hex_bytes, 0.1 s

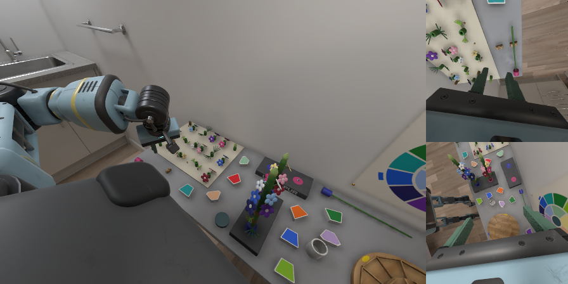R 366 132 103, -29 91 30, 71 -1 71, 110. L -174 386 399, -17 94 30, -91 -3 -42, 38. Base. Head 44 42. Camera 520, 0 67 74, 100 0 0

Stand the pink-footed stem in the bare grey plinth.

80080080080080080000077D8A58DF7BA7CA72DA68800800800800800
